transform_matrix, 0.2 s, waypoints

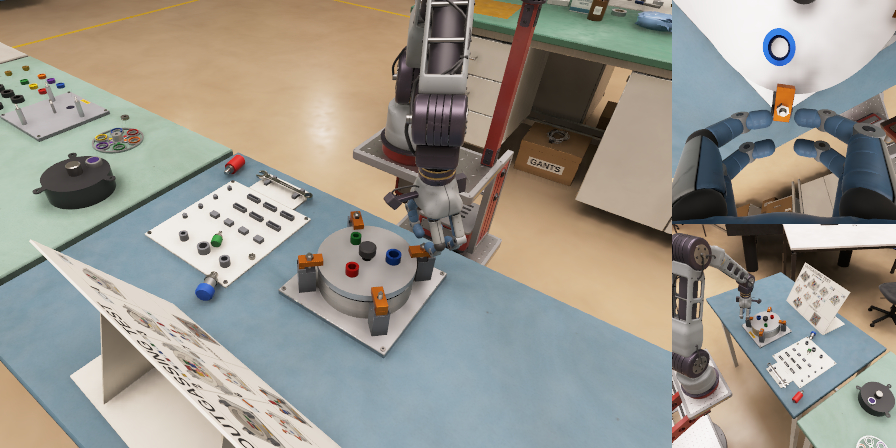R 658 251 100, -11 8 -99, -57 -82 0, 21, tips 18 -18 131, 18 18 130, -18 18 130, -18 -18 130. Base. Camera 1277 474 665, -62 -45 -64, -60 80 2
matrix: 0.812 -0.574 -0.105 0.658 -0.569 -0.819 0.079 0.251 -0.132 -0.004 -0.991 0.100; gripper: 0.021; thumb: 0.018 -0.018 0.131; index: 0.018 0.018 0.130; middle: -0.018 0.018 0.130; ring: -0.018 -0.018 0.130
base: 0.000 0.000 0.000

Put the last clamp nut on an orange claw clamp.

matrix: 0.924 -0.364 -0.114 0.671 -0.361 -0.931 0.047 0.219 -0.123 -0.003 -0.992 0.124; thumb: 0.018 -0.019 0.131; index: 0.018 0.019 0.131; middle: -0.018 0.017 0.130
